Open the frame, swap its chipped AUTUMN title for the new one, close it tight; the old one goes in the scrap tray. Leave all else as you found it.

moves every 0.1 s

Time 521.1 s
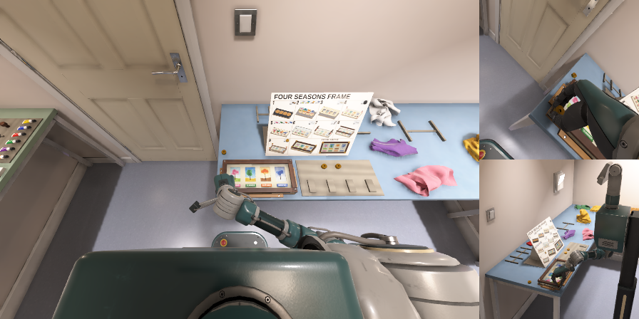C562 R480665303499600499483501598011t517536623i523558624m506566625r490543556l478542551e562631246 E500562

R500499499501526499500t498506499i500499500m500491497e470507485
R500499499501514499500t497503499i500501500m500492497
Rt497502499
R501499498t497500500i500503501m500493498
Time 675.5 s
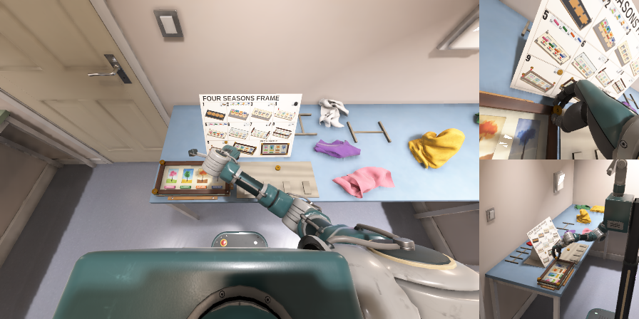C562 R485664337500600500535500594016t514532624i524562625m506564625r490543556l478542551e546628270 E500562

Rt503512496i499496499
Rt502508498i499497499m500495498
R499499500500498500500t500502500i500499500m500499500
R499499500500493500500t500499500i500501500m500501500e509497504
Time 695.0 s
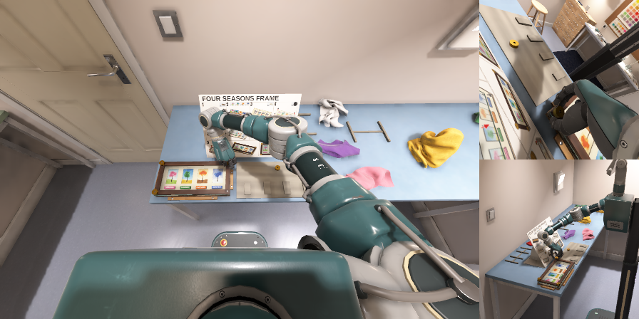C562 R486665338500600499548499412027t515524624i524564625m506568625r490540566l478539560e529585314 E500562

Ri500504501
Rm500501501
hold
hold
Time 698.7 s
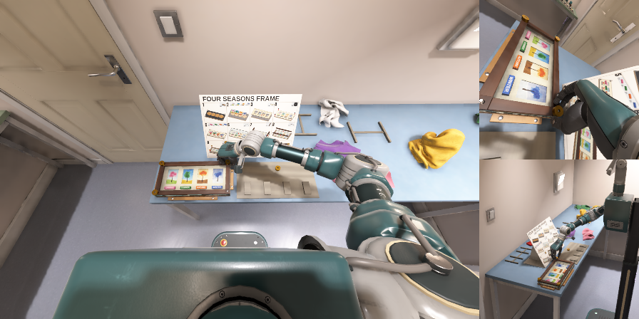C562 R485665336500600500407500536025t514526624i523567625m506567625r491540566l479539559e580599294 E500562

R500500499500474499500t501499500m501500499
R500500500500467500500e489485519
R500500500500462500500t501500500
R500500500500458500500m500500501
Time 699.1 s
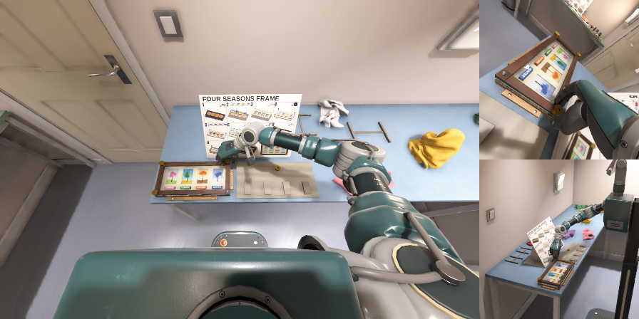C562 R486665337501600500401501488028t514525624i523569625m507568624r491540566l479539559e575593301 E500562

R499500500500455500500m500501501
R499499501500454499500
R500500500500453499500
R500500500500453499500e453491518
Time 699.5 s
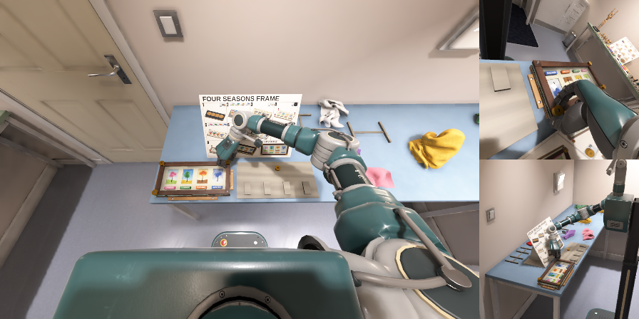C562 R486665337500600500431500428029t515525624i523569625m507568625r491540566l479539559e560592308 E500562

R499500500500454499500
R499500501500454499500m500501501
R499500501500453499500
R499500501501453498500e456489506
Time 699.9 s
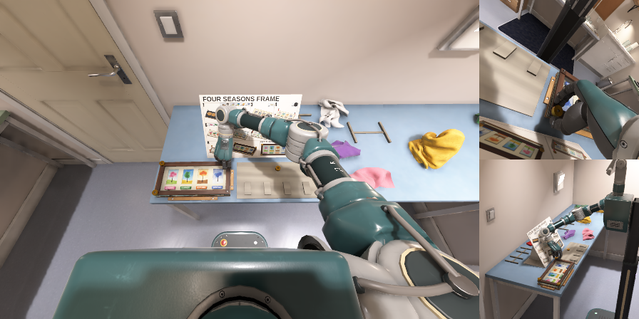C562 R486665337499600499484499401029t515525624i523569625m507569625r491540566l479539559e540589313 E500562

R498500501501455498500
R498500500501464499500
R499500499501474499500
R500500499500486499500
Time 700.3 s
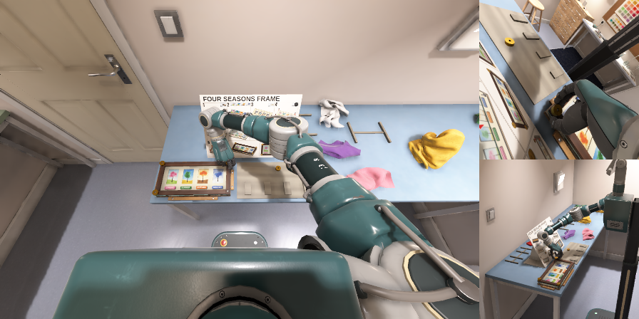C562 R486665338500600500546500411029t515525624i523569625m506569625r491540566l479539559e530585314 E500562

hold
hold
R500501499501500500500
hold
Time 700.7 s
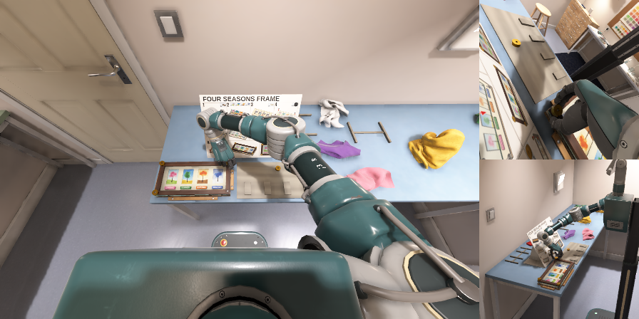C562 R486665338500600500550500413029t515525624i523569625m506569625r491540566l479539559e529585314 E500562

hold
Rt500502500i500499500m500498500
R500500499500501500500t500505500i500496500m500495500
R500500499500504500500
R500500499500508500500t500505500i500496500m500495500
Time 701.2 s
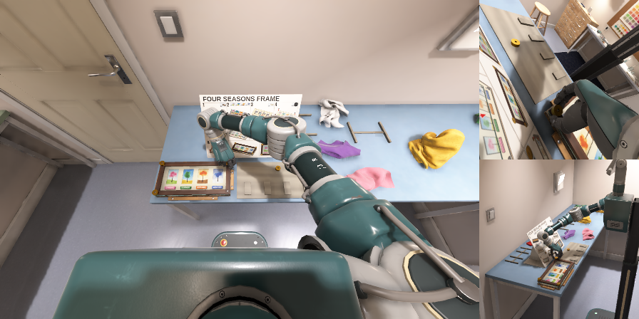C562 R486665338500600500547500412022t515529624i523566625m506566626r491540566l479539559e529585314 E500562

R500500499501517500500t501500500i500501500m500499500
R500501499501528500500t501506498i500498499m500496498r500500499l500500499e515503500
R501501499500540500500t502516495i499494498m499492496r500500497l500500497
R501500498500549501500t503525491i499489497m499488495
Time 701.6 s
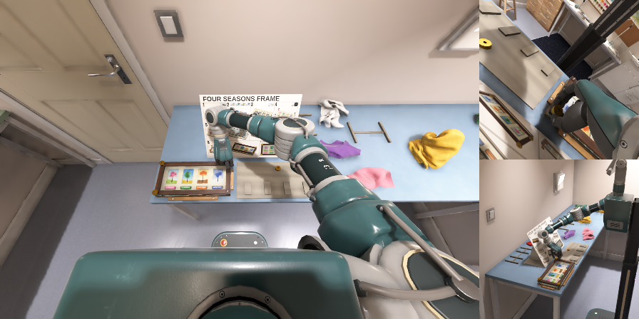C562 R486665338501600500509500400018t515531624i523564624m507565625r491540565l479539558e536587314 E500562

R501500497501553501500t502522492r500500497e548510494
R500499497501553501500m500488496r500500497l501500498
R500499497500552501500t503521492m500487496l501501498
R498500498500553501500t505522492m498486495r499500497l500501498e550509482
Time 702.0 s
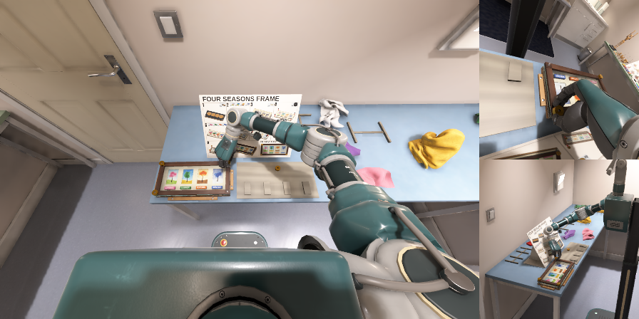C562 R486665337501600500444500417015t512533623i523560624m508566625r491540562l479539556e557592309 E500562

R497500499501553501500t507522492i499495499r499500497l500500498
R496500501502552501500t504520492i499497499m497485494l500500498
R495500505502548501500t500513495i500498500m498485495r500501497l500501498
R497499508502543500500t497485505i501506503m499497500r500500507l500499506
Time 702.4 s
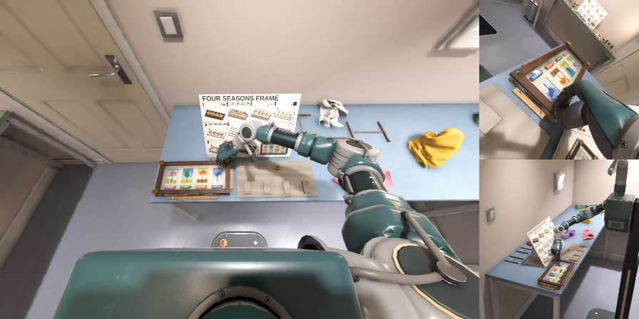C561 R485665335501600498402501478000t518547619i523557623m508564625r490540559l479540553e574594302 E500562

R499499510503541500500m498499500r500502506
R500499511503533501500m497500500r500500507
R501499513503517501500i500502500m496500500r500500502
hold
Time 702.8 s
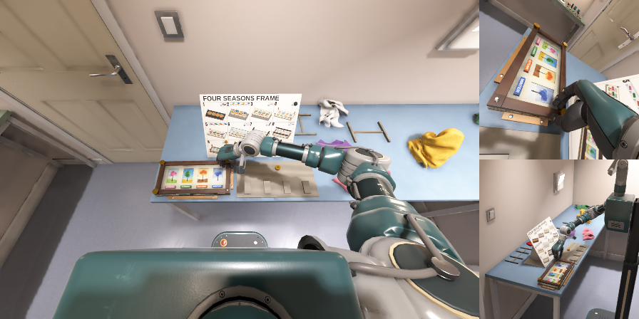C561 R484665334499600497404500529015t515532624i524562626m508561625r490540565l479539559e580596298 E500562

Rr500500501
Rm498496499
Rt498501500m499496499
hold
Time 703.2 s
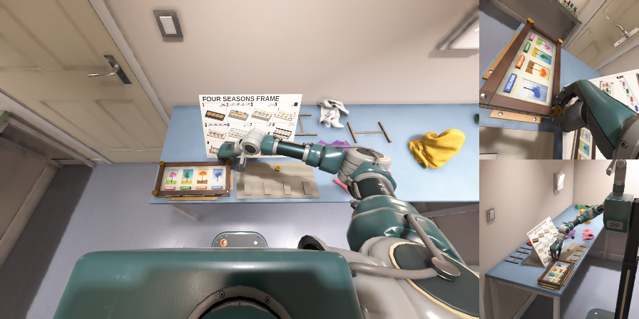C562 R485665336500600499405500530019t516530625i524563625m505565626r490540566l479539559e580596296 E500562

Rt498502499m500496498
R499500499t498498499i500504500m500500498 B500500500
R499500498500498500500t498494499i500506500m500503498
R499500498500493500500
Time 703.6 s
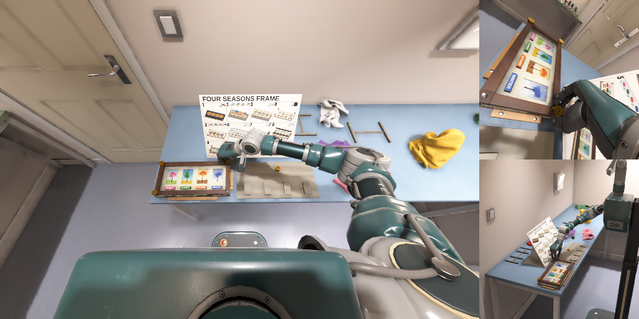C562 R485665337500600500405500530021t515529624i523565625m505566625r490540566l479539559e580596296 E500562

R499500498501483499500t500496500i500504500m500503499
R499500499501474499500
R500501500500467499500t501500501m502501501
R500500501500461500500
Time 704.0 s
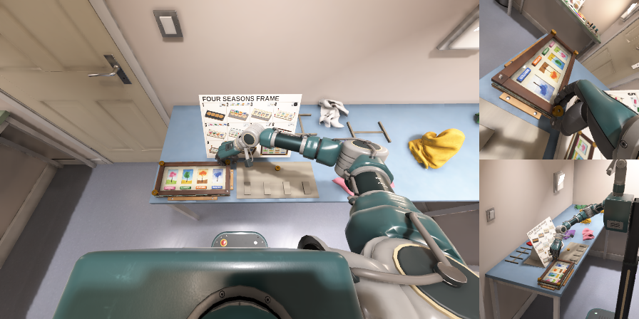C562 R485665336501600500400501494030t514524624i523569625m505569624r490540566l479539559e576592301 E500562

R500500501500456500500t501501500
R499500501500451499500
R499500501500447499500i500499500
R499500500500446499500
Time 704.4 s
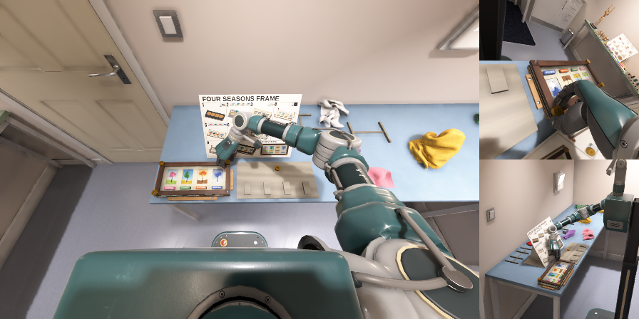C562 R485665337499600500429500430030t515525624i523572626m506568625r490540566l479539559e560592309 E500562

R501501500500447499500
R503501500500447498500i501495499e446487513
R505501501501446497500i503494499
R508501501501446497500i504493499
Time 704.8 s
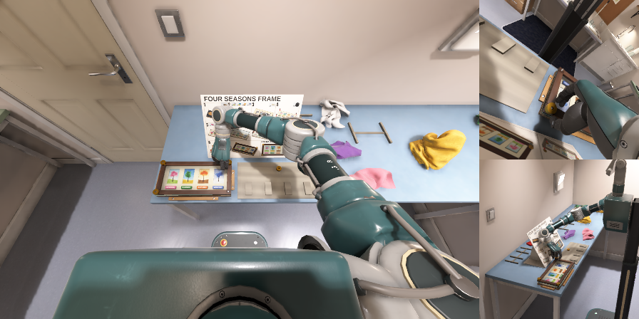C562 R484664337498600500490499401031t515525624i520573626m506569625r490540566l479539559e539587314 E500562

R512502502501454497500i505492499
R516502505502467496500i506492499
R508501503501480499500i502498500
Ri500501500
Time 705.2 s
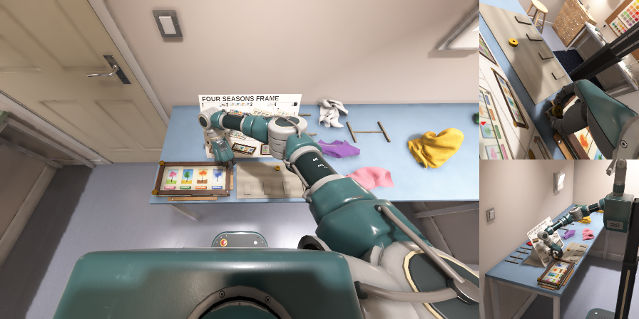C562 R485665338499600499548500412026t515525624i525565625m506568625r490540566l479539559e529585314 E500562

Ri499503500
Ri499503500
Ri500501500
Rt500504500i500497500m500496500
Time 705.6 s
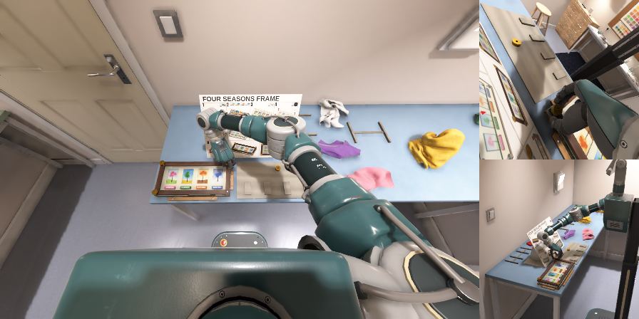C562 R485665338500600500550500413028t515525624i524568625m507569625r490540566l479539559e529585314 E500562

hold
R499500499501502500500t500504500i500497500m500496500
R499500499501505500500t500499500i500501500m499500500
R500501499500514500500t500505498i499498499m500498499r500500499l500500499
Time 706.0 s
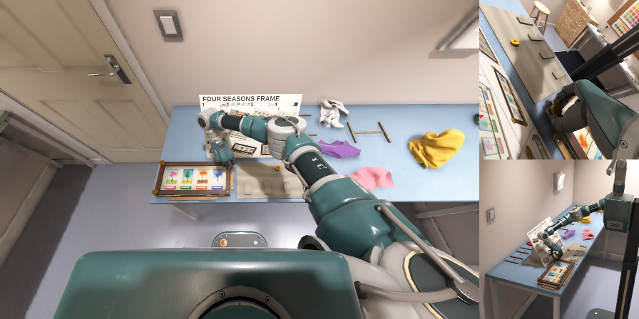C562 R485665338500600500547500412022t515529624i524566625m506566625r490540566l479539559e529585314 E500562

R500501499500525500500t501514496i499494499m499494498r500500497l501500498
R501500499500536500500t502523492i499489497m500490496l501500497
R501500498500545501500i499489497m499490497r500500497
R500500497501551501500t504521493i498489497m500489496r500500497l501500497e544510495
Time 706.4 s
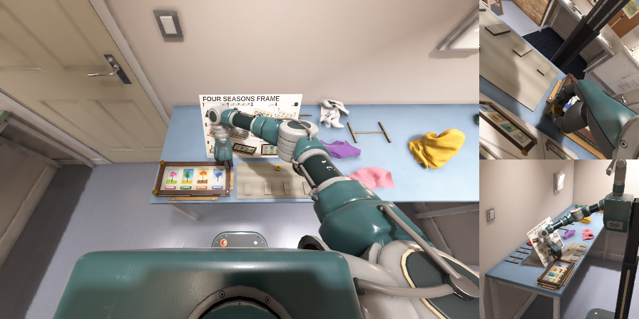C562 R486665338501600500498500400016t513533623i525563624m506565624r490540563l479539557e539589313 E500562

R499500496501552501500t506521493m500488496r500500497
R498500496500553501500m500488496r500500497l500500498
R497500497500553501500i497497499r500500497l500500498e551510482
R497500499501553501500t504521492i499496499m499485495l500500498
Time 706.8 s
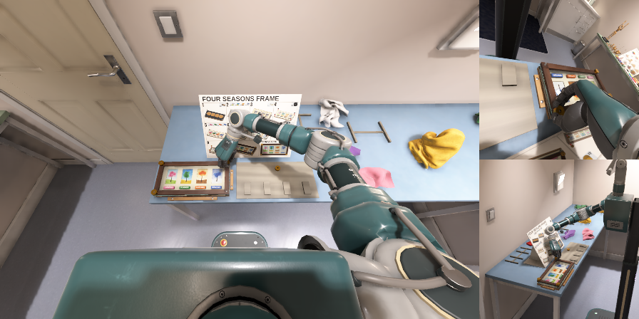C562 R486665336501600499428500431011t516535623i523556623m507567625r490540560l479539554e560593308 E500562

R496500501502553501500t502520492i499496499m498485495r500501497l500501498
R496500504502550501500t499513494m498486495
R497500507502546501500t498506498i500497499m497488496l500501499
R499499510503543500500t497484505i501506502m499499500r500500509l500499507
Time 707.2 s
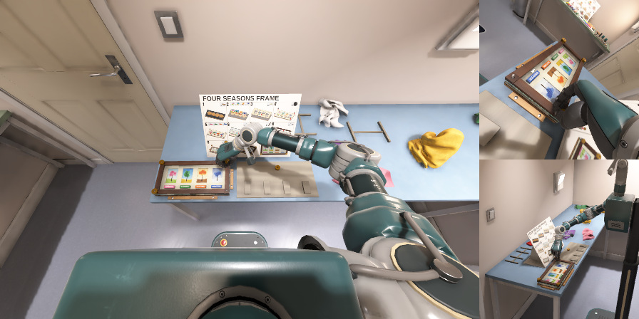C561 R485665335500600498400500496000t517547619i523556623m508562625r491541557l479540552e576596301 E500562

R500499512503539500500m498501501l500499508
R502499513503524500500
R503499514l500500502
Rm497501501
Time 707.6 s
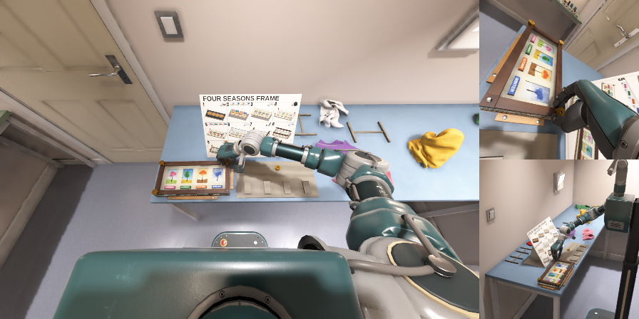C562 R485665336500600499405500531017t515532624i523562625m507566627r490541566l478539560e580598296 E500562

Rm497496499
hold
R501500498501500499500t498501500
Rt498502500m499496498
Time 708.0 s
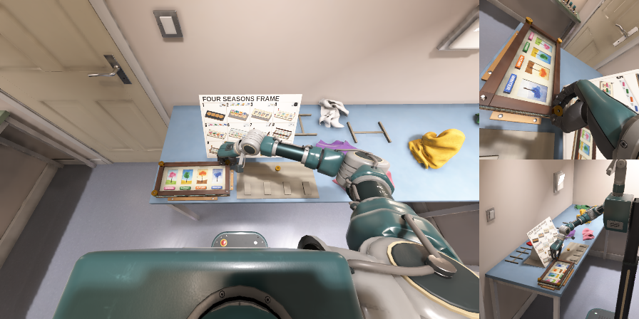C562 R485665336500600500405500532019t516530624i523563625m504565627r490541566l478539560e580598295 E500562

Rm500495498
R499500499500499500500t499496500i500505500m501500498
R499500499500498500500t499493500i500506500m501502498
R500500499500492499500t499493500m502502498
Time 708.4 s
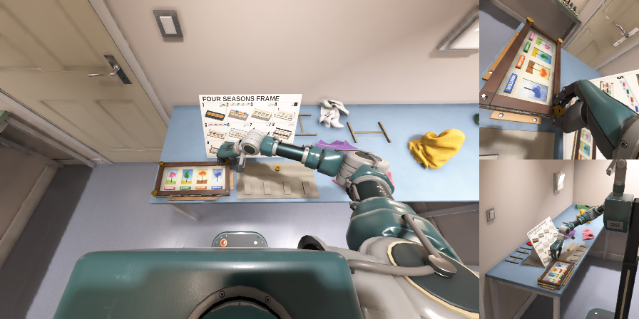C562 R485665336500600500405500531024t515527624i523566625m504567625r490541566l478539560e580598295 E500562

R500500499500482499500t500497500m501502499
R500501500500473499500m501501499
R500501500500466500500m501500500
R500500500500461500500
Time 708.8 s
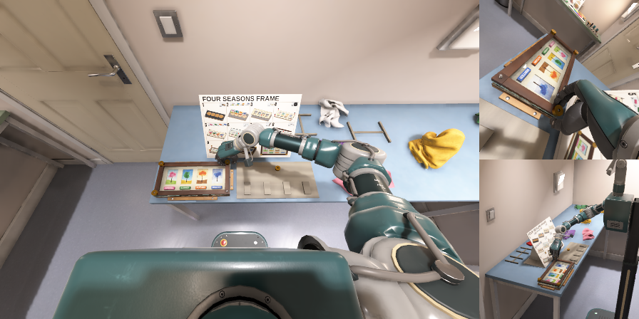C562 R485665337500600500400500494029t514524624i523569625m506569624r490541566l478539560e576594300 E500562

R500500500500455500500m500500501
R499500501500450500500
R499500501500447499500
R499500501500446499500
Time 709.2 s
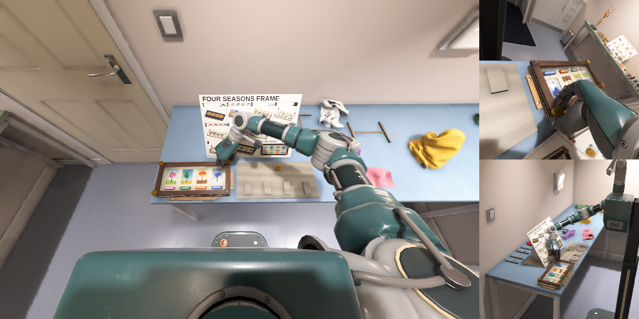C562 R485665337500600500429500429030t514524624i523572626m506568625r490541566l478539560e559593308 E500562

R500500500500446499500m501501501
R503501500501446498500i501495499e447486513
R505501500501446498500i502494499
R509501501501446497500i503493499
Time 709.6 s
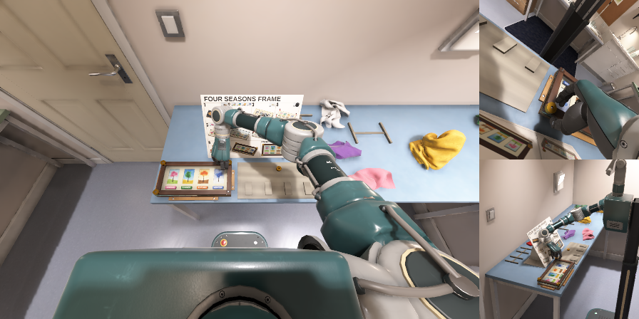C562 R483665337497600500501500400032t514524624i519573626m507569626r490541566l478539560e539588313 E500562

R512501503501455497500i505492499
R515501505501468496500
R505501502501481499500i503498500
Ri500501500
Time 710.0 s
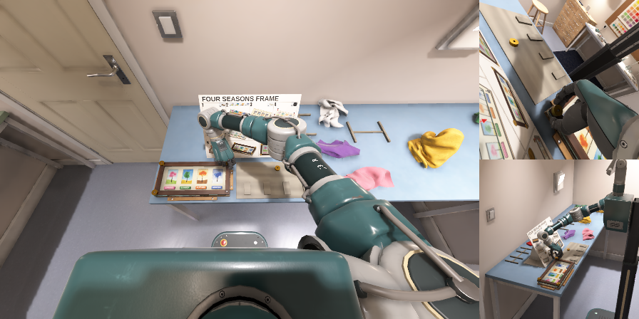C562 R485665338499600499547499412028t514524624i524566625m507569625r490541566l478539560e529586314 E500562

Ri500503500m499500500
Ri499503500m499500500
Rt501502500i499500500m499499500
Rt501506500i500496500m500495500
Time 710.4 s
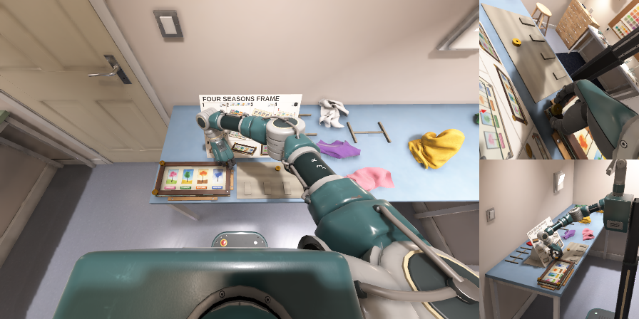C562 R485665338500600500550500413029t515525624i524568625m506568625r490541566l478539560e528586314 E500562

R500501498500501500500i500496500
R500501499500503500500t500505500i500501500
R499501500501506500500t500503499i499500500m500499500
R499501500501515500500t501510497i499495499m500496498r500500498l500500498e505499501
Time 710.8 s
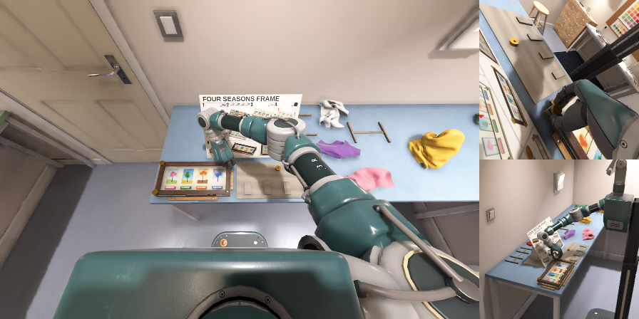C562 R485665338500600499546500411021t515531624i524567625m506566625r490541566l478539560e529586314 E500562

R500501499501525500500t502519493i499490497m500491496r500500497l501500497
R501500499501537500500t502522492i499488497m500489496
R501500498500547501500t503522492i498488497m499488496r499500497l501501497
R500500497500552501500r499500497e545511494
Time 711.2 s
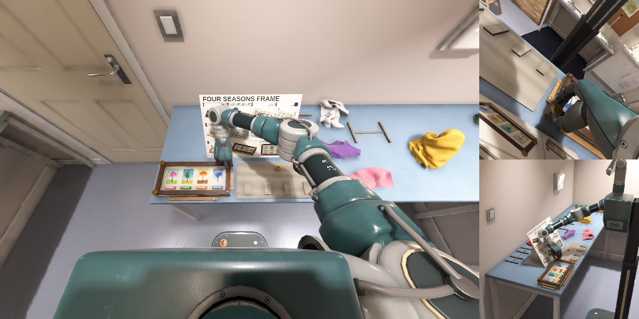C562 R486665338501600500496500400016t512533623i525563625m506565625r490540563l479539556e539588313 E500562

R498500496501553501500t507522491m499487495l500500498
R496500497501553501500i498494498m500488496r500500497l500500498
R496500497500553501500e551509482
R496500499501554501500t504521492i499498499r500501497l500501498e549506481
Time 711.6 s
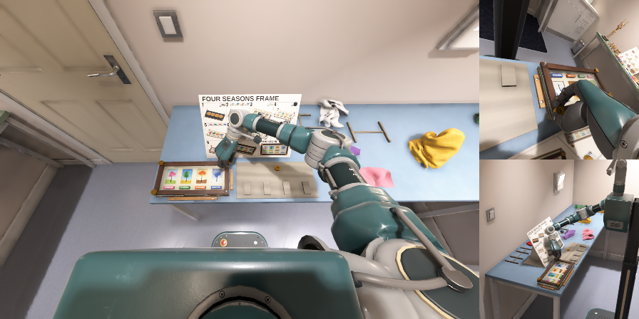C562 R486665336501600499427500432010t517537622i523556623m507567625r490540559l479540554e560593308 E500562

R495500501502554501500t500518493i499497499r500501497l500501498e545504479
R495499505502550501500t498510496i500499499e537502481
R497499508502544501500t496484506i501505502m499498501r500500501l500500501e528503483
R499499510503541501500m499500501r500499507l500499506e521506483
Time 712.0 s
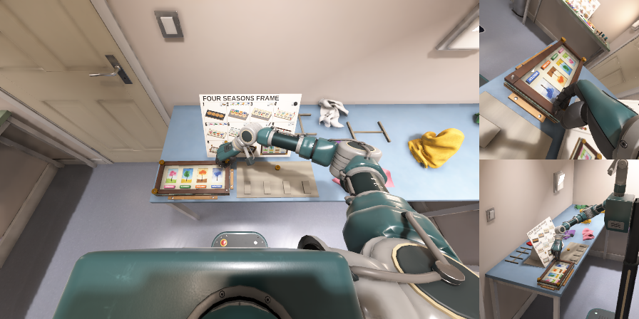C561 R485665334501600497400501497000t517546620i523558623m508561624r490541557l478541552e576595302 E500562

R500498512503537501500t498485505i501504502e515509483
R501499513503523500500m498501501l500499503e507506490
Rm497501501r500500502l500500502
Rm496501501r500500502
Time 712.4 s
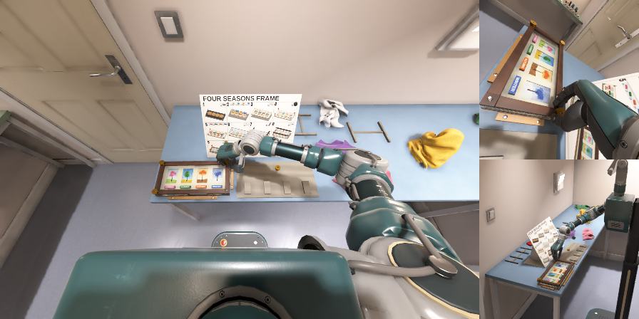C561 R484665336500600499405500531017t515532625i524562625m507566627r490540564l478539557e579597297 E500562

Rr500500502l501500502
Rm498497499
Rt498501499
Rt498501499m500497498
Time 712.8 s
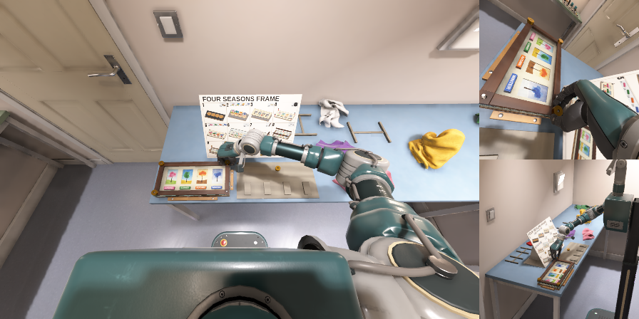C562 R485665336500600500405500531018t516530625i524562626m504565626r490540566l479539559e579597296 E500562

R499500499500499500500t498496499i500505500m500501498 B500500500
R500500499500497500500t498494500i500506500m501503499
R500500499501491500500t499493500m500504499
R500500499501482500500t500497500i500504500
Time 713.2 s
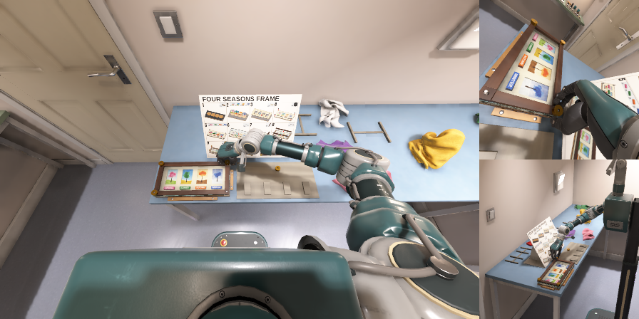C562 R485665336500600500403500525027t514525624i524567625m505568625r490540566l479539559e579596296 E500562

R499500499500473499500m501502500
R500500500500465499500t501501500i500502500m502500500
R499500500500460499500
R500500500500455500500
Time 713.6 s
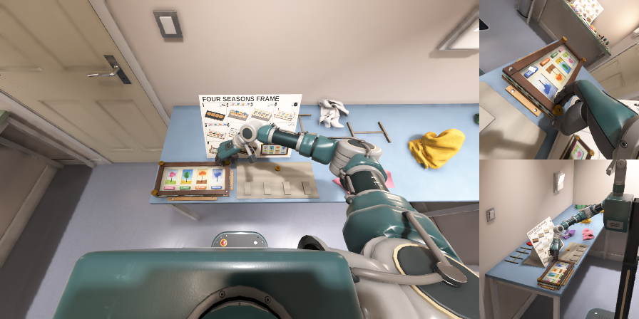C562 R485665336501600500403501476029t515525624i524570625m506569625r490540566l479539559e573593302 E500562

R499500501500450500500i500499500m500500501
R499500501500447499500
R499500500500446499500
R501501500500446499500i500496499
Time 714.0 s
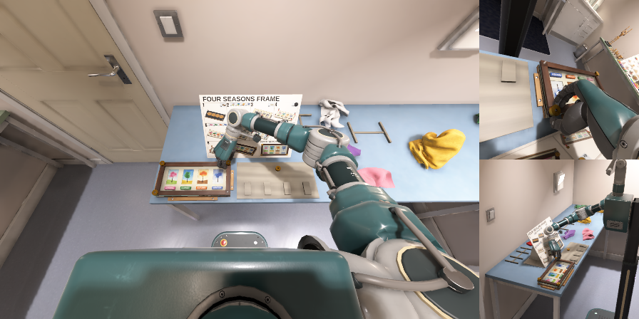C562 R485665337499600500447500415030t515525624i522573626m506568625r490540566l479539559e554591310 E500562

R503501500500447498500i501495499m500501500e446486513
R506501500501446497500i502493499
R509501502501447497500i503493499
R512501503501457497500i505492499
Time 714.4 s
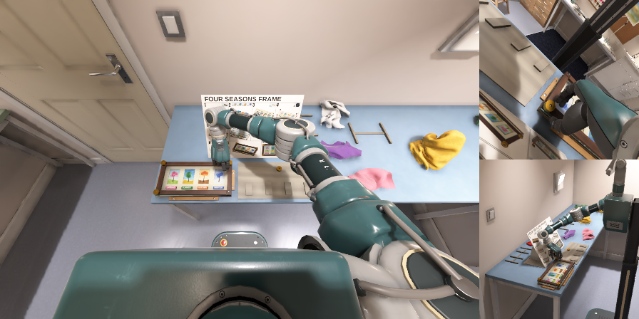C562 R483665336497600499523500403030t515525624i518572626m506569625r490540566l479539559e534587314 E500562

R515501505502469496500i506492499
R505500502501482499500i502497500
Ri501501500
Ri500503500
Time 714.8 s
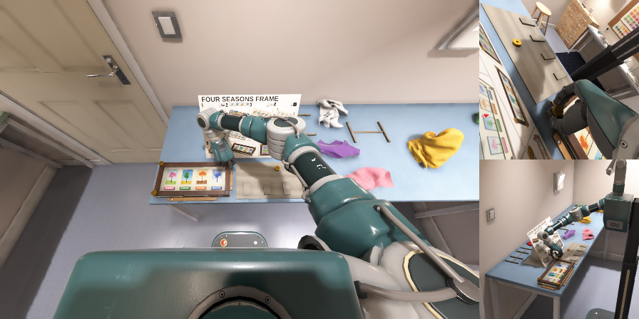C562 R485665338500600500550500413027t515525624i524566625m506569625r490540566l479539559e528585314 E500562

Ri500503500
hold
hold
R499501498
hold
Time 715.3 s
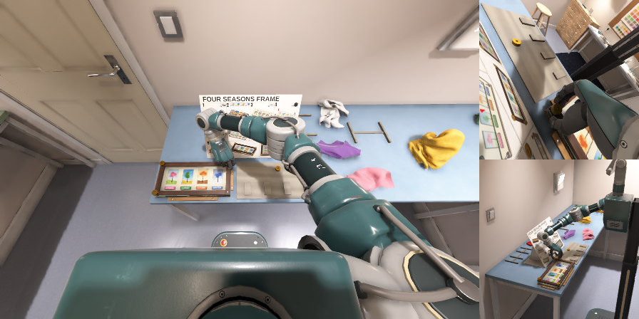C562 R485665338500600500550500413028t515525624i524569625m506569625r490540566l479539559e528585314 E500562

Rm500500501
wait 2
Rt500504500i500497500m500497500
R499501499500501500500m500495500
R499501499500504500500t500504500i500496500
R500501499501508500500t500501500i499501500m499500500
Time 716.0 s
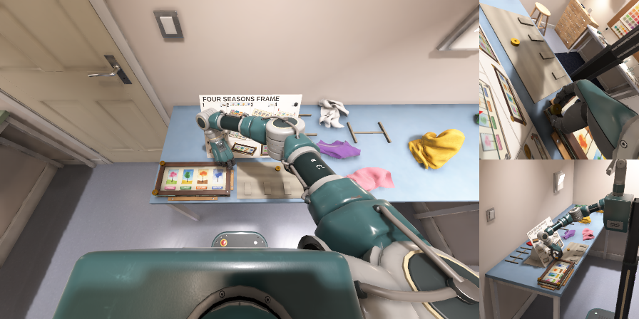C562 R485665338500600499548499412022t515529624i524566625m507566625r490540566l479539559e528586314 E500562

R500501499501518500500t500505499i499498500m499498499r500500499e508501501
R500501499501529500500t501513496i499494498m499494497r500500497l500500498
R500501499501540501500t502521493i499489497m500490496
R500500498500549501500t503520493m500489496r500500497l501500497
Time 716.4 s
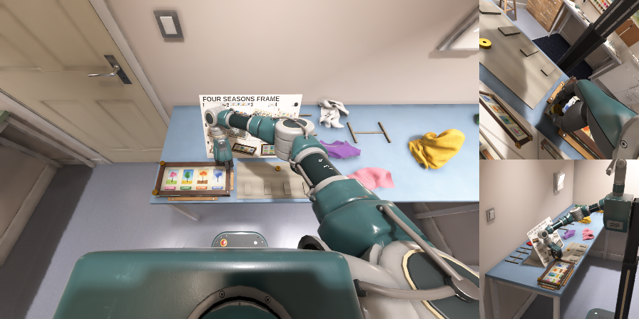C562 R486665337501600500510500400017t514533623i525565625m506565624r490540564l479539558e536587314 E500562

R499500497500553501500t504520493i497489497m500488496r500500497e546510493
R497500497501553501500t507521493m500486496l501501498
R497500497501553501500t508521492i497493498m500487496r500500497l500500498
R497500497500554501500i498496499m499485495l500500498e552509481
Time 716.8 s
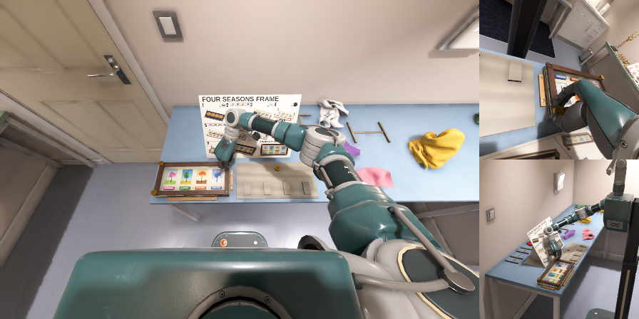C562 R486665337501600500445501416014t514533623i523559624m507566625r490540561l479540555e556592309 E500562

R496500499501554502500i499497499m498486495r500501497l500500498
R496500499501553501500t499516494i499496499m499488496r500501497l500501498
R498499500501548501500t495512496i500496499m500491498l500501498
R498499500501542501500t494514495m500491497r500501498l500501498
